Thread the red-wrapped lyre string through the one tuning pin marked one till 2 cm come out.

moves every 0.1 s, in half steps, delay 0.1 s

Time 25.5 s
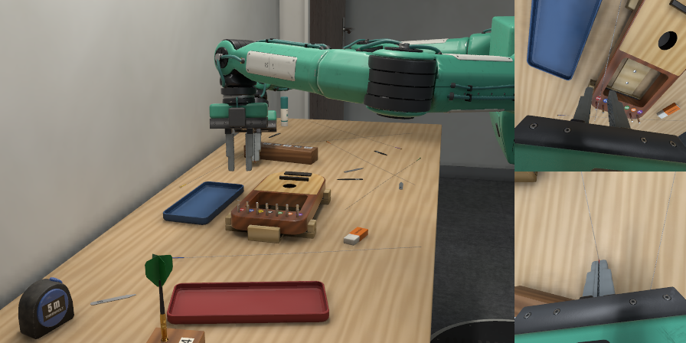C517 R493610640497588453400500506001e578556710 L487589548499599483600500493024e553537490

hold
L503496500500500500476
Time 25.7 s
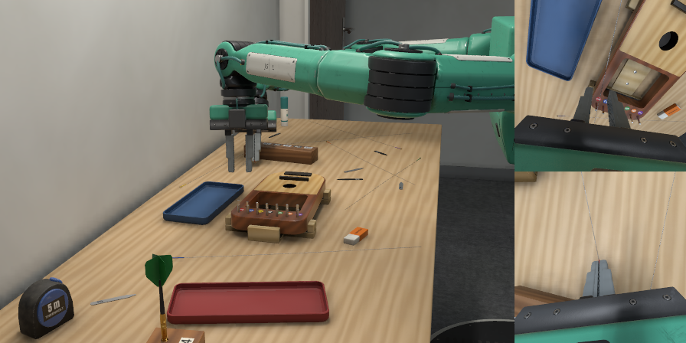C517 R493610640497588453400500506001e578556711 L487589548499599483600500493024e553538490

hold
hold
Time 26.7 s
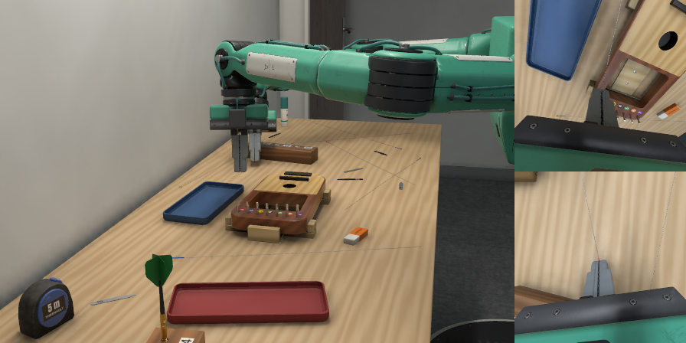C517 R493610640497588453400500506001e578556710 L487589548499599483600500493001e553538490

hold
hold
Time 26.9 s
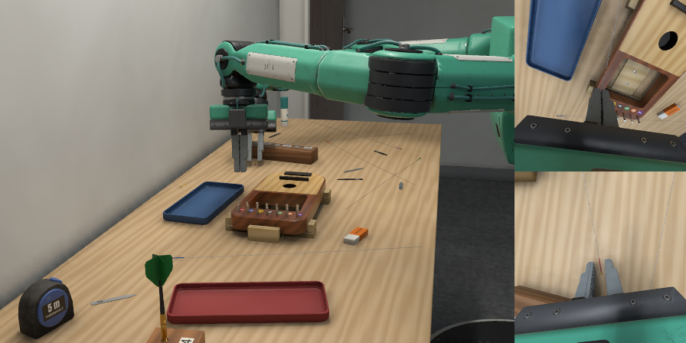C517 R493611640497588453400500506015e578556710 L487589548499599483600500493001e553538490

R504490501
R504480501
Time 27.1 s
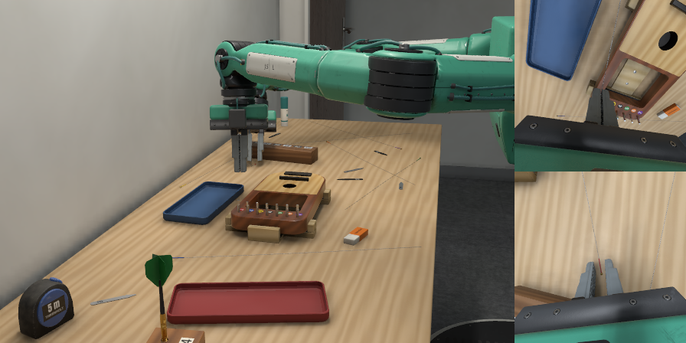C517 R493610640497588453400500506015e578556710 L487589548499599483600500493001e553538490

R502466501 L503500500502500501500
R502454501 L503510500504500501500
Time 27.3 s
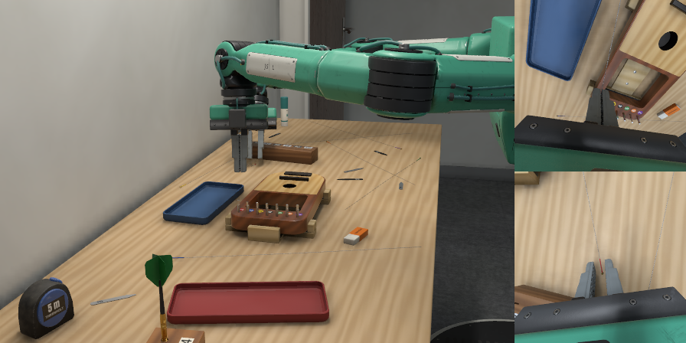C517 R493608640497588453400500507015e578555711 L487589548499599483600500493001e553538490

R503438500500490500500 L503516497507500501500
R507422498503476500500 L503520497508500499500
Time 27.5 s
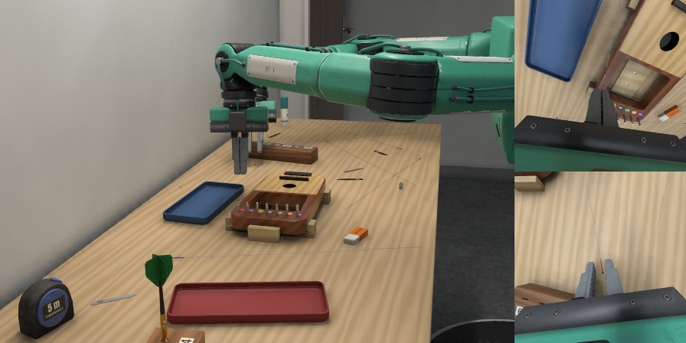C517 R493603640497588453400500506015e578553711 L487591547499599485600500493001e553538489

R511424486507464501500 L503520497508500499500
R518440468516454503500 L503520497508500499500
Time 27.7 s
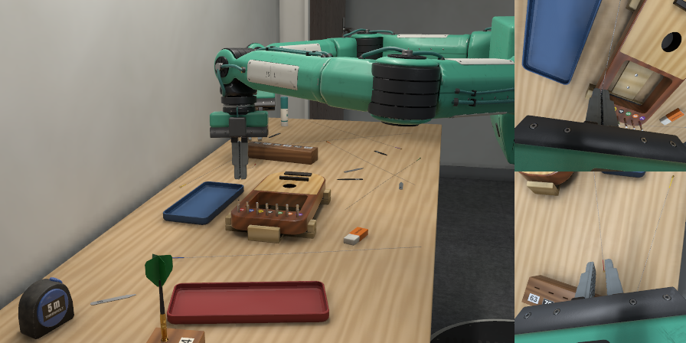C517 R494594640502589454400500495015e577549709 L487593547499599488600500493001e554540488

R524458455523450506500 L503518497510500500500
R526468446527450509500 L503518497510500500500
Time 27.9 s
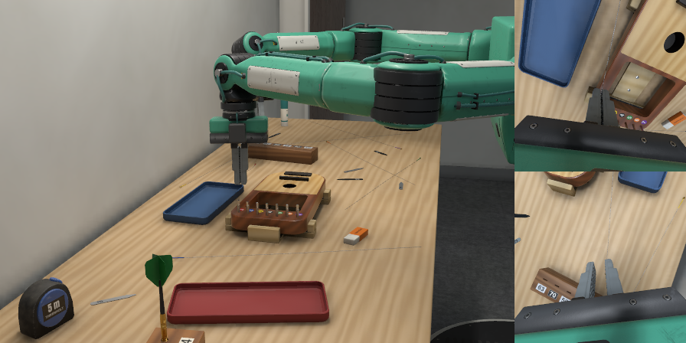C517 R495588635509592462403499477015e574544703 L487596546499600491600500494001e555541487

R527478445527452511500 L504520498508498499500
R524484445526452513500 L504520498508498499500
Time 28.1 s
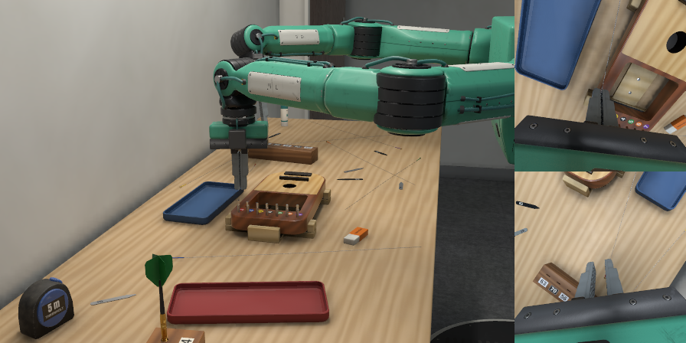C517 R498586629511596473409499459015e572540696 L487598546500600495600500494001e556543485

R521486445526452516500e487464433 L504516495507500501500
R521486442523454519500 L503512493504500501500
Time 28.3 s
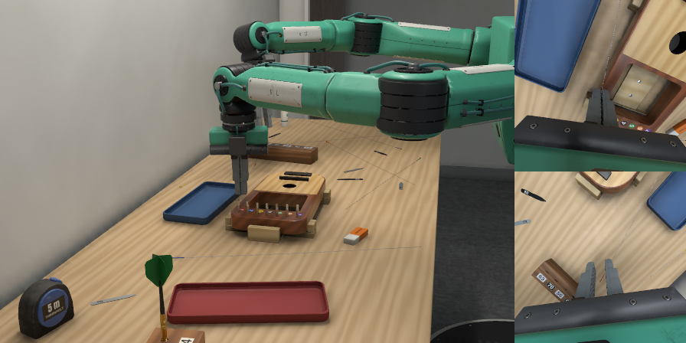C517 R500584623510598484417500444015e570537690 L487600545500600498600500494001e556544484

R522490441522454520500 L502506494
R519494441520452524500
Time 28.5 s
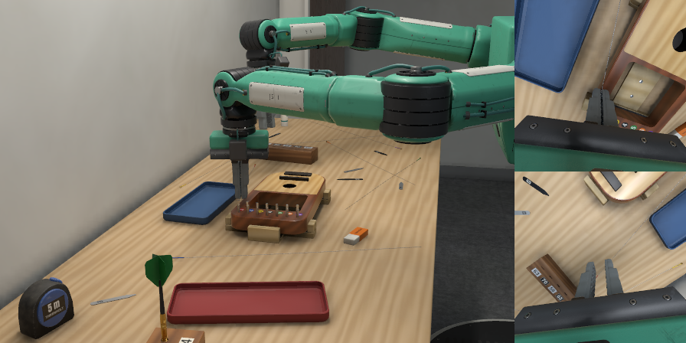C517 R502583617505600495428500430015e570532684 L487602544500600500600500494001e557545483

R518494440518452525500
R519498438515454525500
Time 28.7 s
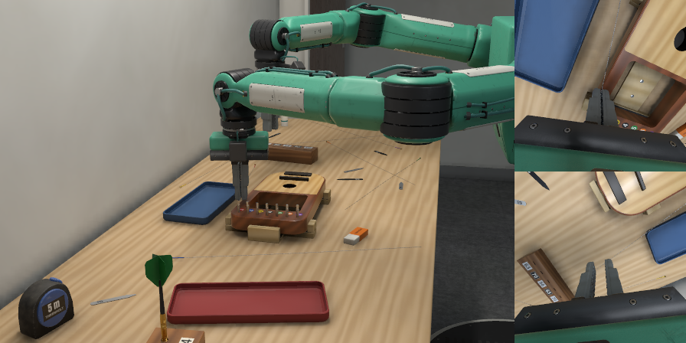C517 R504583610496600503442500418015e569529680 L487602544500600500600500494001e557545483

R519500435511454527500
R516502436510452529500
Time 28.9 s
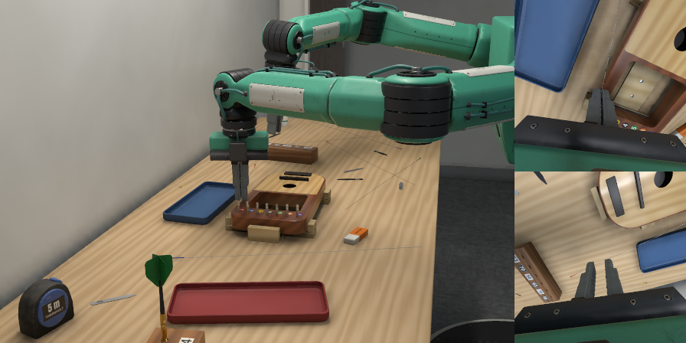C517 R506583603486599507457500410015e569527676 L487602544500600500600500494001e557545483

R515504437507454529500
R516504439503456528500
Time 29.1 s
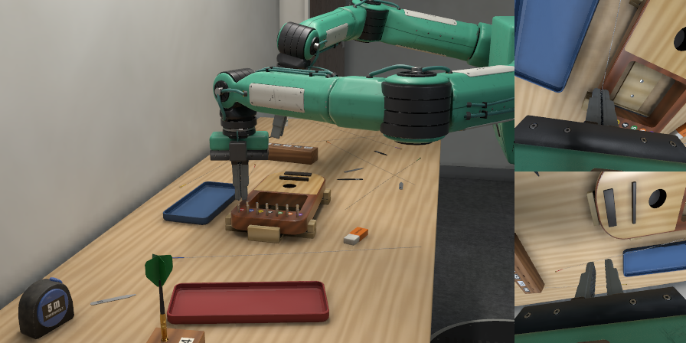C517 R507584596474596507474500403015e569525673 L487602544500600500600500494001e557545483

R517502441503460525500
R515502450500466523500
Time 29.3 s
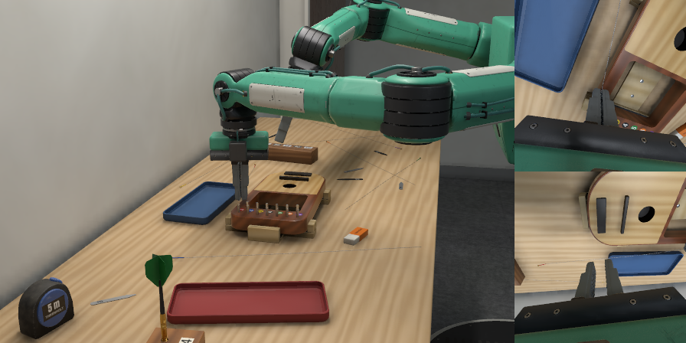C517 R509584589464593504490500400015e569524672 L487602544500600500600500494001e557545483

R511502458499472520500
R510502465497476516500
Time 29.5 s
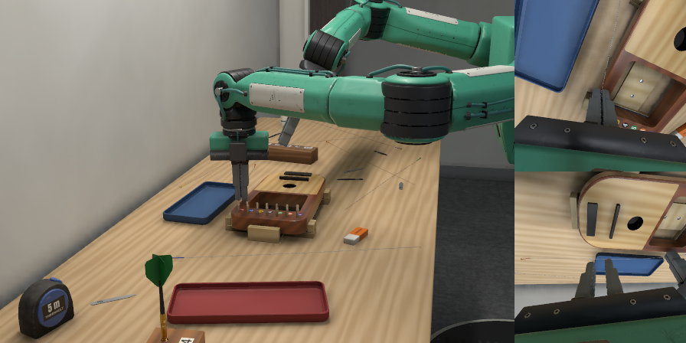C517 R510585584456590499503500400015e570524671 L487602544500600500600500494001e557545483

R509500473498482512500
hold
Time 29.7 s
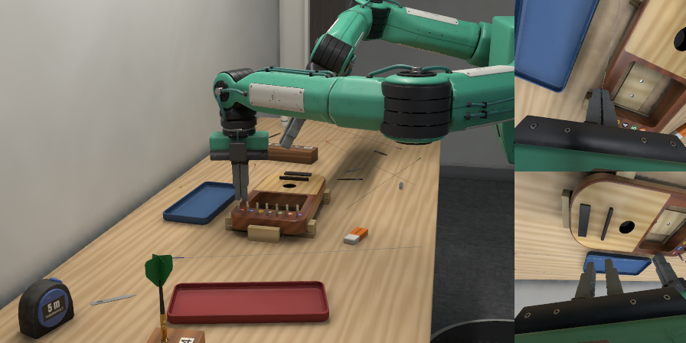C517 R510585580452587495511500401015e570524670 L487602544500600500600500494001e557545483

R503498500
hold
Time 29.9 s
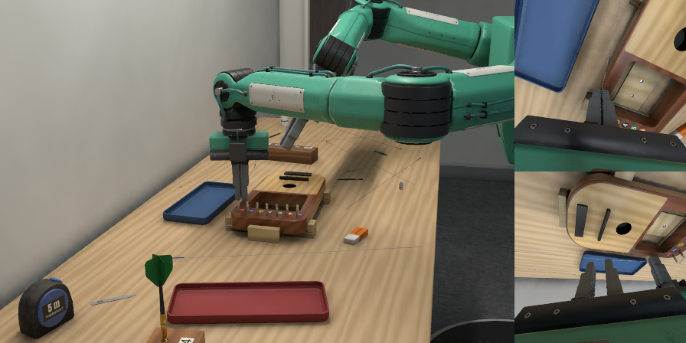C517 R511585579450587494513500401015e570524670 L487602544500600500600500494001e557545483

hold
hold
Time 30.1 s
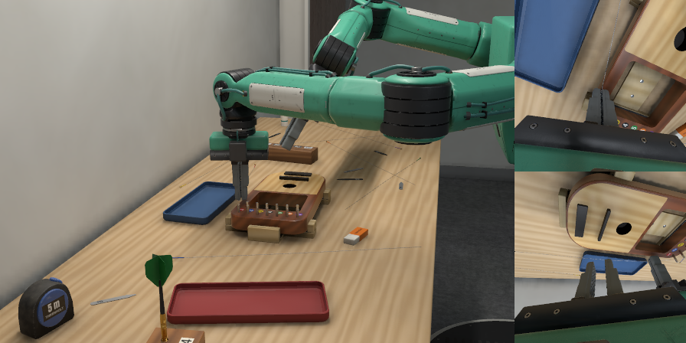C517 R511585579450587494513500401015e570524670 L487602544500600500600500494001e557545483

hold
L501500498
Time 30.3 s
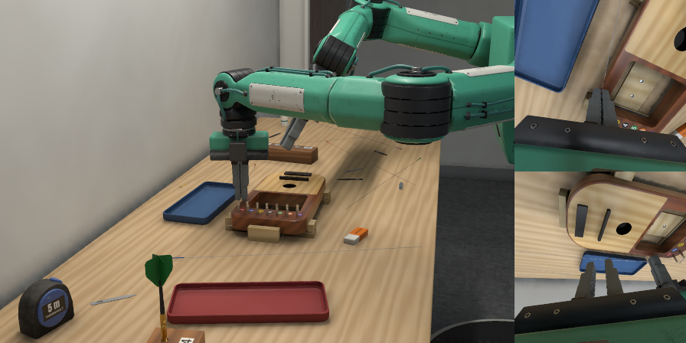C517 R511585579451587494513500401015e570524670 L487602544500600500600500494001e557545483

L502502494
L501502493
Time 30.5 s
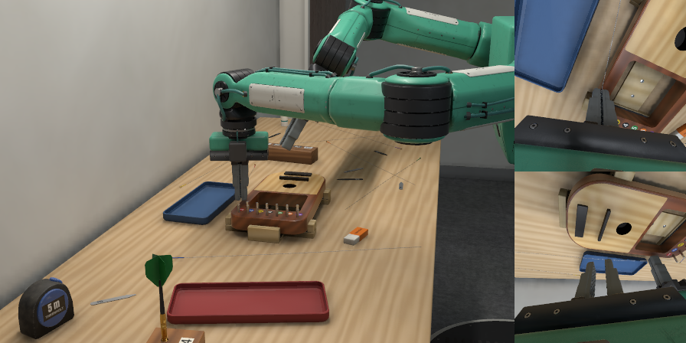C517 R511585579451587494513500401015e570524670 L487602544500600500600500494001e557545483

L502502494
L501500496
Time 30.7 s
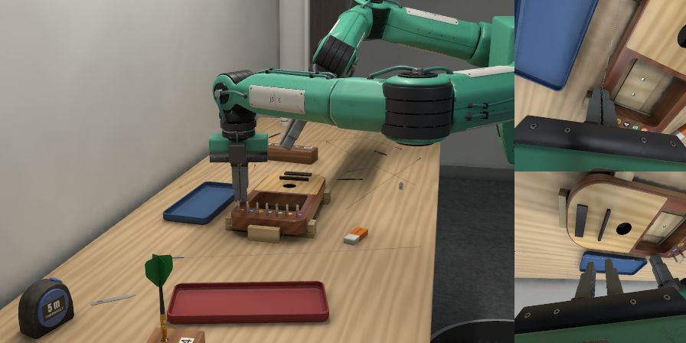C517 R511585579451587494513500401015e569524670 L487603543500600500600500494001e558546482

L503498497
hold
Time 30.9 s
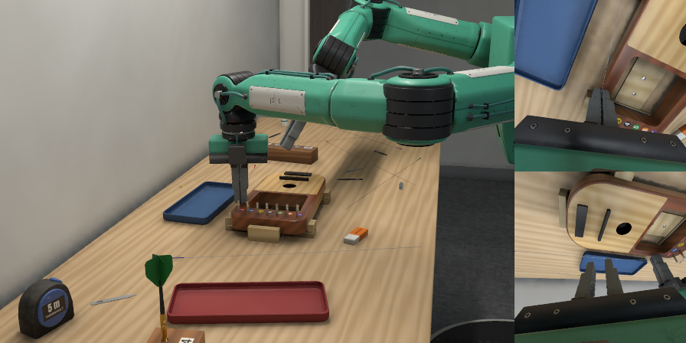C517 R511585579451587494513500401015e570524670 L487603542500600500600500494001e558546482

hold
hold
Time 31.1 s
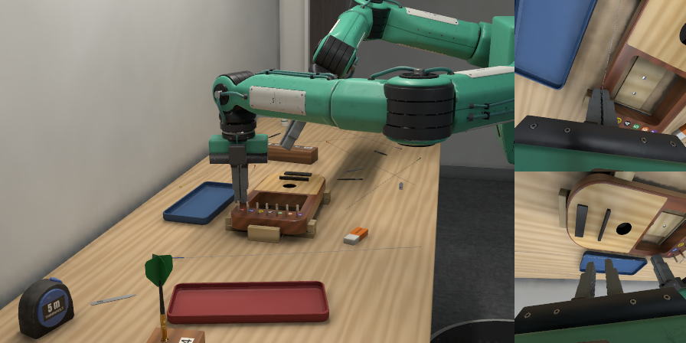C517 R511585579451587494513500401015e570524670 L487603542500600500600500494001e558546482

hold
L503498500
Le497496503
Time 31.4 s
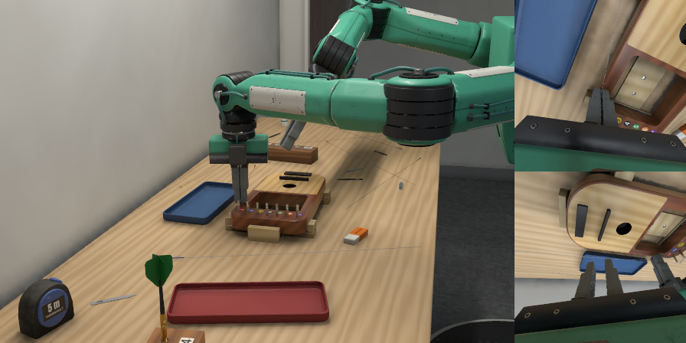C517 R511585579451587494513500401015e570524670 L487603542500600500600500494001e558546482

L501496498
L501496498
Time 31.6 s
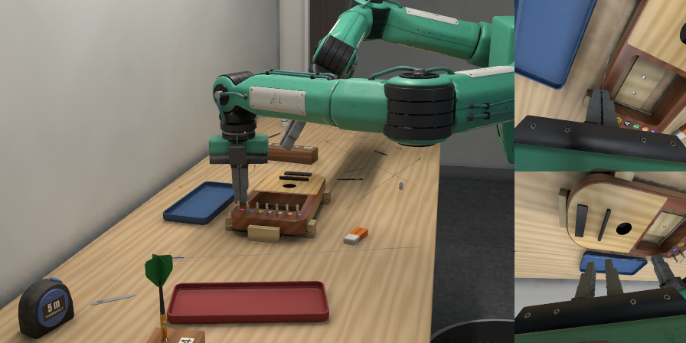C517 R511585579451587494513500401015e569523670 L487603542500600500600500494001e558546482

L503498497
L503498497
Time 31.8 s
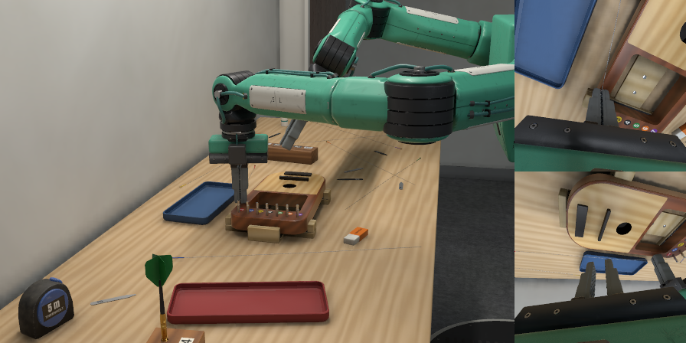C517 R511585579451587494513500401015e569523670 L487603542500600500600500494001e558545482

L501498496
L502496494
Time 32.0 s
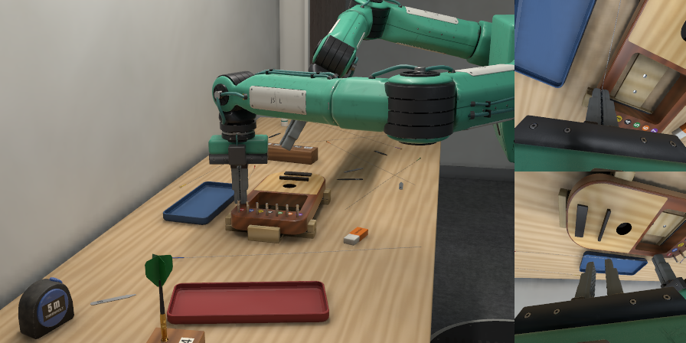C517 R511585579451587494513500401015e569523670 L487603541500600500600500494001e558545481

L502496491
L502496491
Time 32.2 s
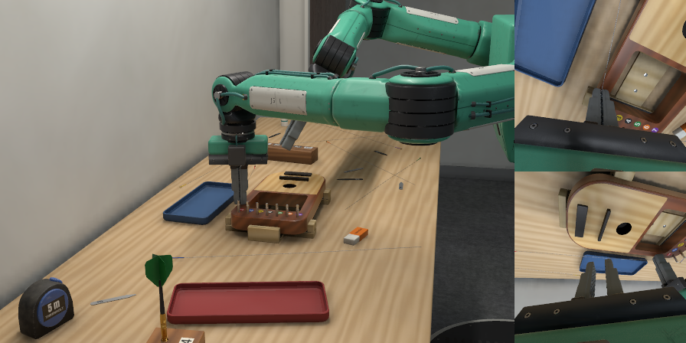C517 R511585579451587494513500401015e569523670 L487603540500600500600500494001e559545481

L502498491
L502498491
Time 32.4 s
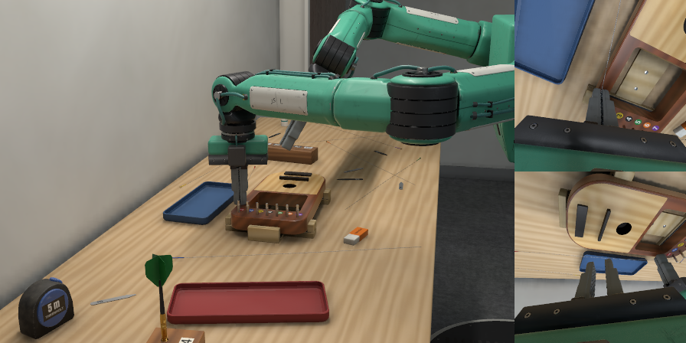C517 R511585579451587494513500401015e569523670 L487603539500600500600500494001e559545480

L503498490
L503496490
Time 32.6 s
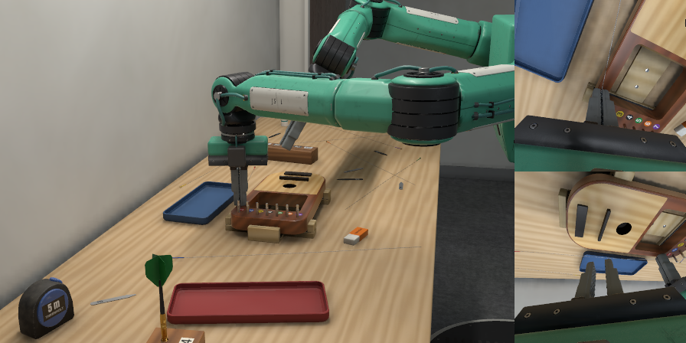C517 R511585579451587494513500401015e569523670 L487603538500600500600500494001e559545480

L502496491
L499496492
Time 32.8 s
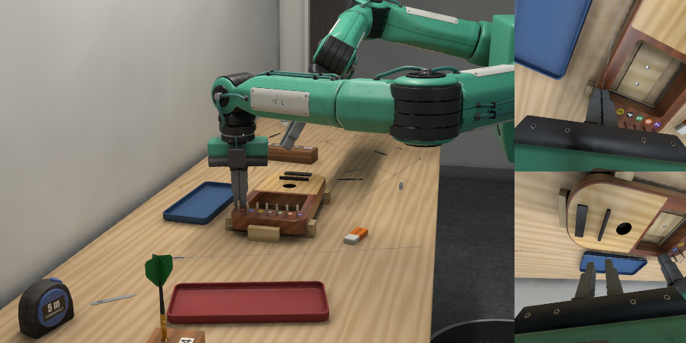C517 R511585579451587494513500401015e569523670 L487603537500600500600500494001e560545479

L502498491
L502498494
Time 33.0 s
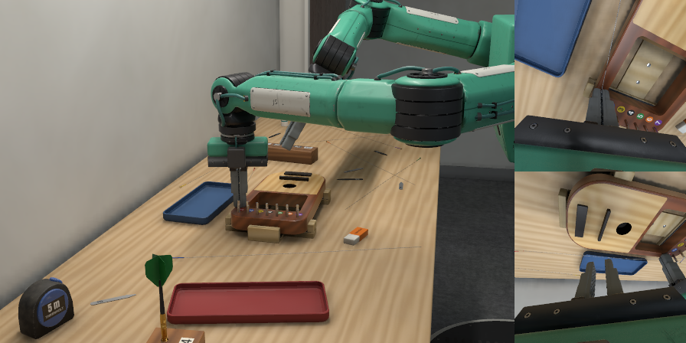C517 R511585579451587494513500401015e569523670 L486603536500600500600500494001e560545479

hold
hold
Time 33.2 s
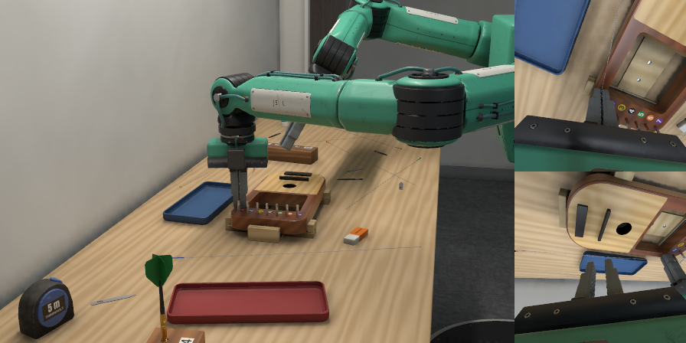C517 R511585579451587494513500401015e569523670 L487603535500600500600500494001e561546478

hold
hold
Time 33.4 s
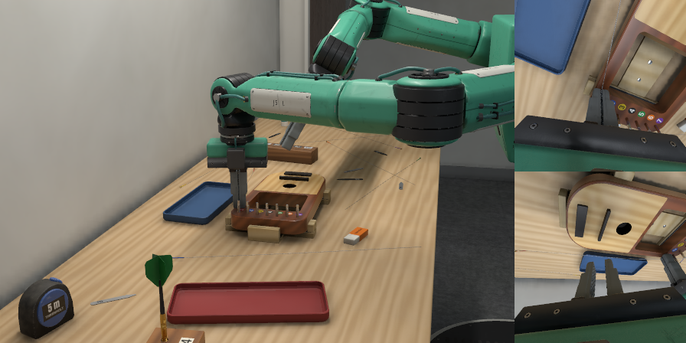C517 R511585579451587494513500401015e569523670 L486603535500600500600500494001e561546478

hold
L503498500500500500513
hold
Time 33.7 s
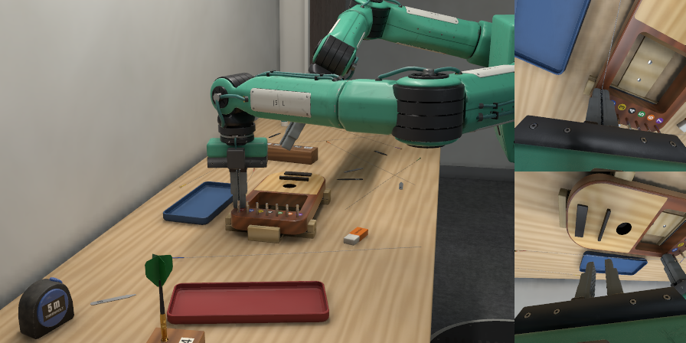C517 R511585579451587494513500401015e569523670 L486603535500600500600500494003e561546478

hold
hold
R502496501 L502492501
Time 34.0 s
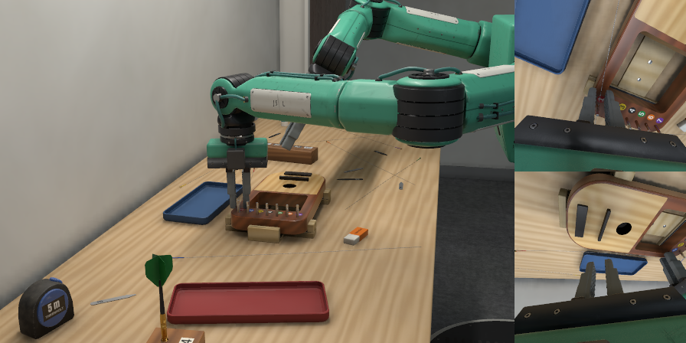C517 R511585579451587494513500401015e569523670 L486603535500600500600500494014e561546478

R502490501 L502484501
R503484503 L503474503
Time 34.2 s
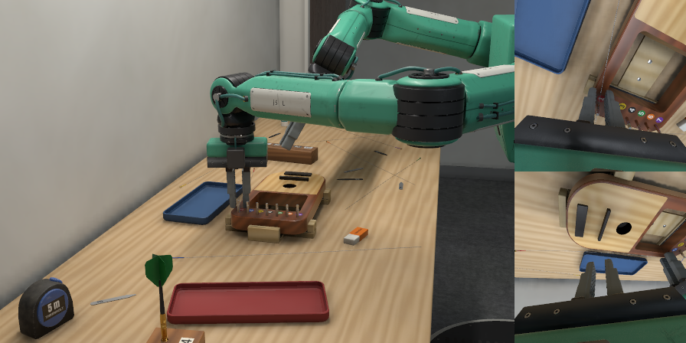C517 R510585579451587494513500401015e569523670 L486603535500600500600500494014e561545478

R503478503 L503464505
R502468501500500500515 L501450508500500500516
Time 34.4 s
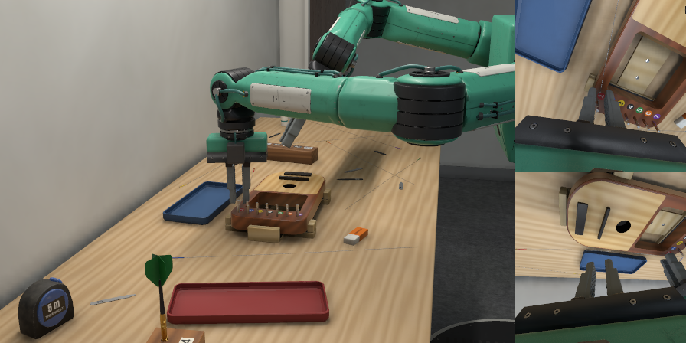C517 R511583579451587494513500401015e570522670 L487600535500600500600500494014e561545478

R502458501 L501432511e494472511
R502450501500500500517 L503418515500500500526
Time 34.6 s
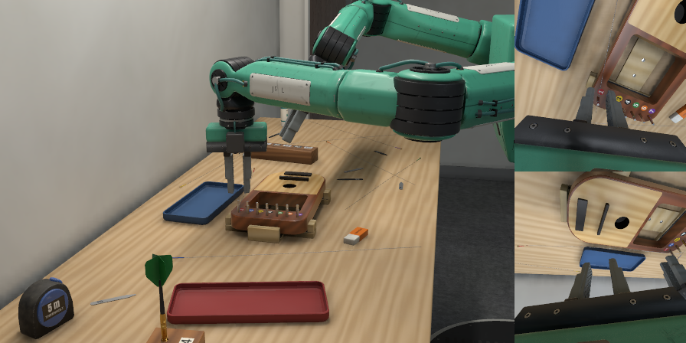C517 R510580579451587494513500401031e570521670 L486594536500600500600500494029e561543479

R503444503 L502408517
R502448504499500502505 L503416515500500500505
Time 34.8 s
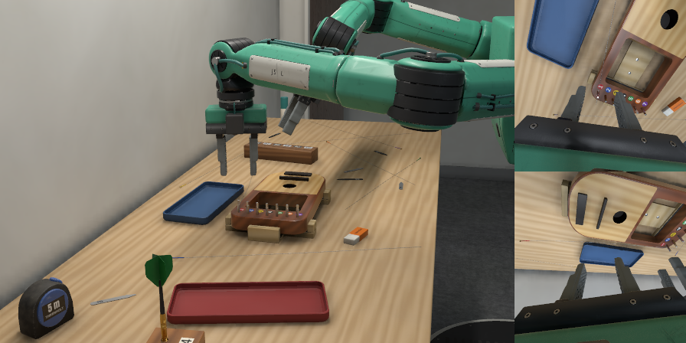C517 R511574579451587494513500401045e571519670 L487585537500600500600500494045e560540480

R502460501 L503432513
R502470501500500500500 L502452510
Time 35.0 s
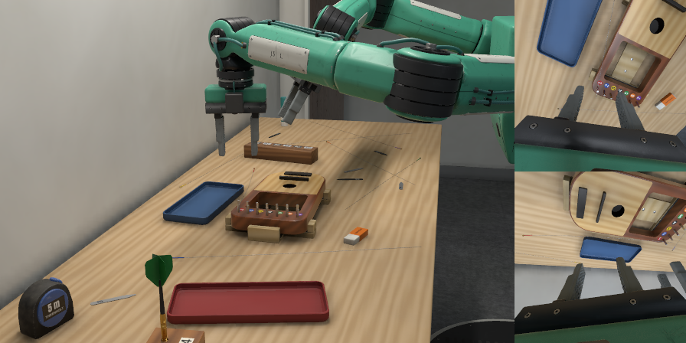C517 R511569579450587493513500401050e572517671 L487576539500600500600500494050e559537481

R502480501 L501468506
R502488501 L502482504
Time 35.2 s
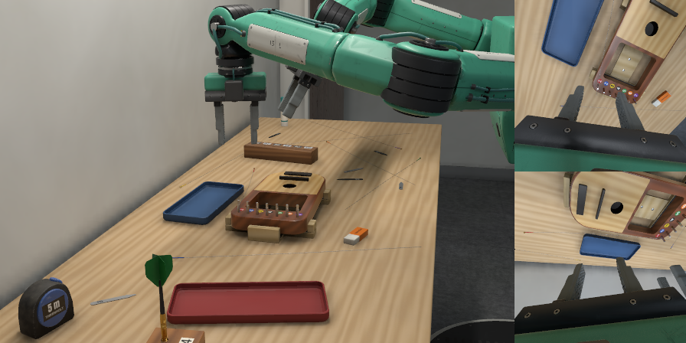C517 R511567579451587494513500401050e572515670 L487572539500600500600500494050e559535482

L503490503
hold
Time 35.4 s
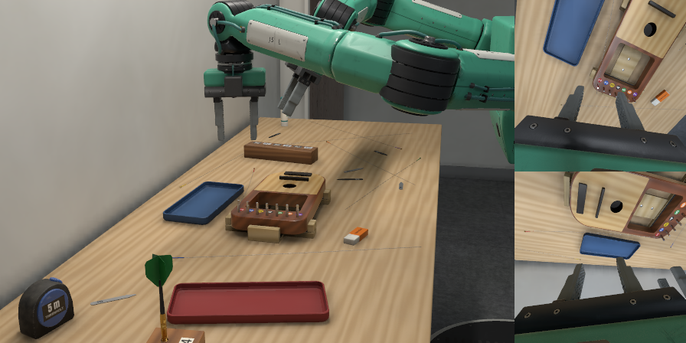C517 R510566579451587494513500401050e572515670 L486570540500600500600500494050e558534483

hold
hold
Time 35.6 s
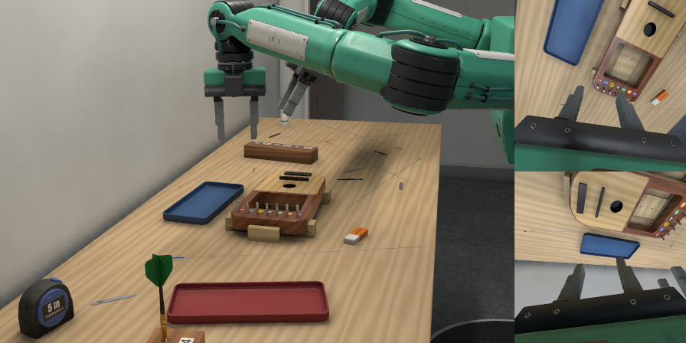C517 R510566579451587494513500401050e572515670 L487570540500600500600500494050e558534483

hold
hold
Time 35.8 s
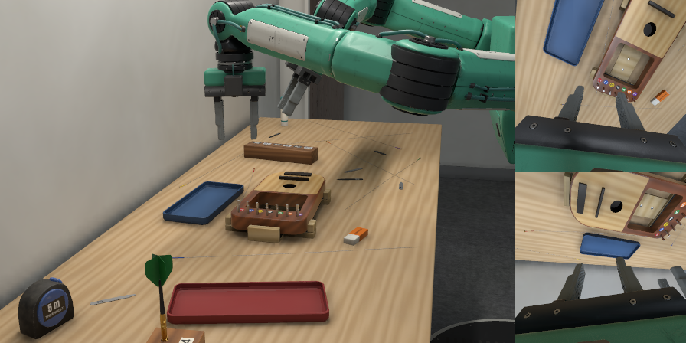C517 R510566579451587494513500401050e572515670 L487570540500600500600500494050e558534483

hold
hold
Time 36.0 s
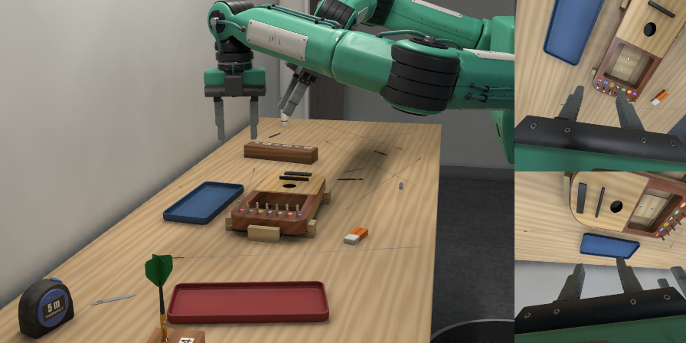C517 R510566579451587494513500401050e572515670 L487570540500600500600500494050e558534483

hold
hold
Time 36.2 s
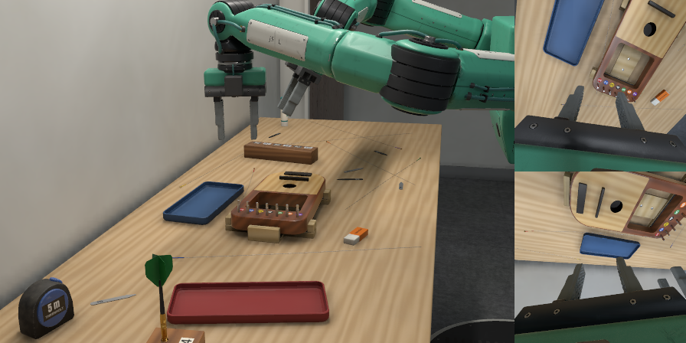C517 R510566579451587494513500401050e572515670 L487570540500600500600500494050e558534483

done
